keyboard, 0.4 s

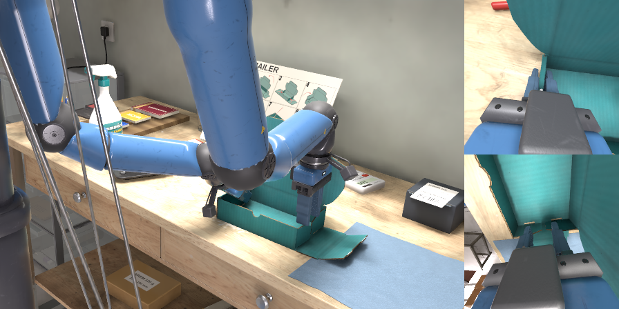R 195 537 1010, 1 100 1, 57 -2 82, 40. L 53 568 1162, 39 65 65, 79 12 -60, 15. Base. Camera 597, 2 37 93, 100 -5 0

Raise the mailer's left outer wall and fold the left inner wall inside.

L> a3 f11 w1 i4 l3 x5 B 0 0 0.1
